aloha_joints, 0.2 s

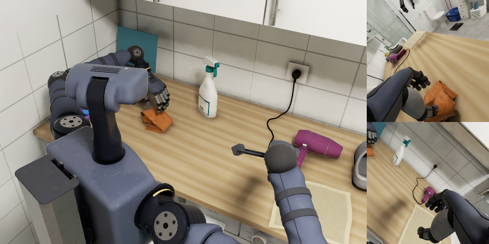R joints 136 86 -105 136 -88 64 -150, 415 -249 234, 21 10 -97, 87 43 23, 50, tips 15 14 124, 21 79 125, 4 79 125, -12 80 121, -28 81 110. L joints 84 69 -79 81 126 -85 -75, 503 370 93, 0 -5 -100, -6 100 -5, 50, tips 15 -14 124, 21 -79 125, 4 -80 125, -12 -80 121, -28 -82 109. Torso joints 657. Base. Camera -316 -625 980, 56 57 -60, 71 -70 1
[1.467, 1.205, -1.374, 1.411, 2.192, -1.481, -1.303, 0.52, 0.015, -0.014, 0.124, 0.021, -0.079, 0.125, 0.004, -0.080, 0.125, -0.012, -0.080, 0.121, -0.028, -0.082, 0.109, 2.373, 1.495, -1.829, 2.373, -1.541, 1.113, -2.621, 0.52, 0.015, 0.014, 0.124, 0.021, 0.079, 0.125, 0.004, 0.079, 0.125, -0.012, 0.080, 0.121, -0.028, 0.081, 0.110, 0.657, 0.000, 0.000, 0.000]

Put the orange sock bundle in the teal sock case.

[1.485, 1.211, -1.380, 1.469, 2.133, -1.445, -1.215, 0.52, 0.015, -0.014, 0.124, 0.021, -0.079, 0.125, 0.004, -0.080, 0.125, -0.012, -0.080, 0.121, -0.028, -0.082, 0.109, 2.373, 1.494, -1.829, 2.374, -1.541, 1.113, -2.619, 0.52, 0.015, 0.015, 0.124, 0.021, 0.079, 0.125, 0.004, 0.079, 0.125, -0.012, 0.080, 0.121, -0.028, 0.081, 0.110, 0.657, 0.000, 0.000, 0.000]
